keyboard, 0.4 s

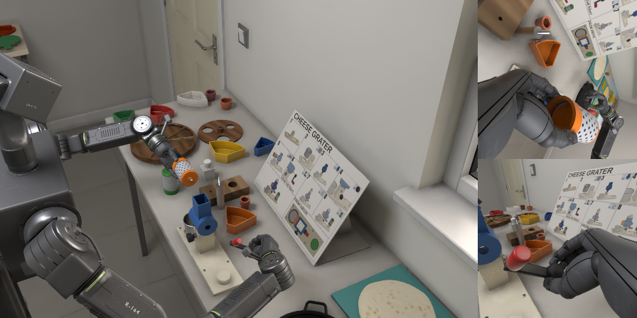R 13 1019 983, -57 67 47, 50 -17 85, 17, tips 13 25 104, 18 54 105, 3 54 105, -10 50 103, -23 51 92. L -190 923 1241, 41 -16 -90, -52 -85 -8, 48, tips 12 -8 105, 17 -67 105, 3 -69 105, -10 -63 102, -23 -64 92. Base. Camera 1151, -1 59 81, 100 2 0

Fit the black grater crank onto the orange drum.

R> a20 w9 i3 e6 j10 x15 thumb 0 1 0 middle 0 1 0 L> a2 f63 w3 i5 q1 j3 x15
